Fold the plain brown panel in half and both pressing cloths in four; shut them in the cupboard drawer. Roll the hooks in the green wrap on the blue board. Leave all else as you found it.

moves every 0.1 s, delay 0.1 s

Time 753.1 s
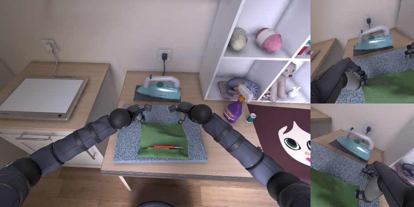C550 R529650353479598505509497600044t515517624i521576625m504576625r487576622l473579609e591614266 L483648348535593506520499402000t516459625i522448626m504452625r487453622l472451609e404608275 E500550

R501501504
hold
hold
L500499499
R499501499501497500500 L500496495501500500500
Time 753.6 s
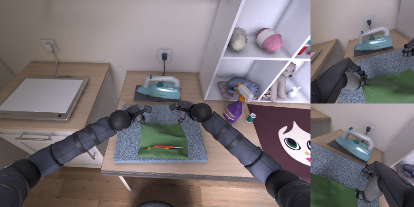C550 R529650356479598505509496600044t515517624i521576625m504576625r487576622l473579609e590613267 L483647347535593507520500402000t516459625i522448626m504452625r487453622l472451609e403608274 E500550

R499501499501494501500 L499493491
R499502498500493502500 L499491489502500499500
R498501498500493502500 L499490489
R498502498500493501500 L499491489501500499500
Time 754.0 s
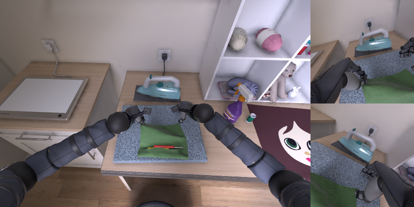C550 R529651355477597504501496600044t515517624i521576625m504576625r487576622l473579609e592612267 L482644344536593509521502402000t516459625i522448626m504452625r487453622l472451609e402608272 E500550

R498502498500493501500 L499491489501500500500
R497503498500493501500 L500493488501500499500
R497503497500493501500 L500494487e493498495
R496503496500494500500 L499495486501500499500
